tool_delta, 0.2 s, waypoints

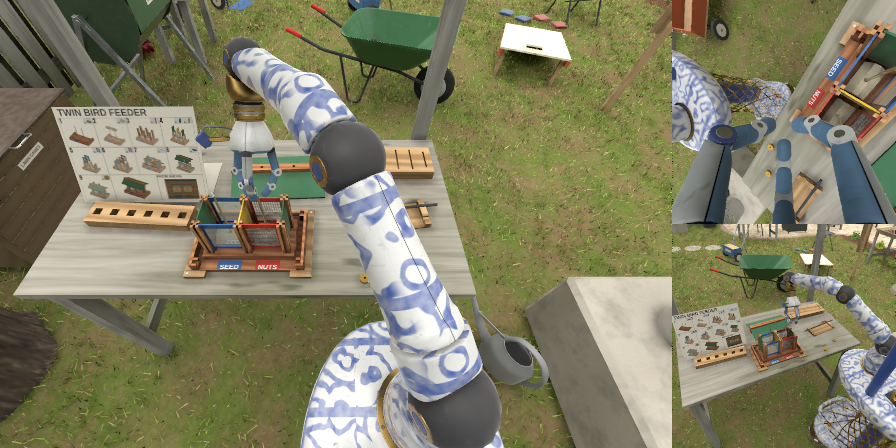R -174 493 444, -4 88 -48, 2 48 88, 22, tips 0 -19 146, 16 9 147, -16 9 146. Base. Head 0 54. Camera 1594, 0 81 59, 100 0 0

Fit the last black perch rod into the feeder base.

R500500500500500500499t500500500i500500500m500500500 B500500500 E500500
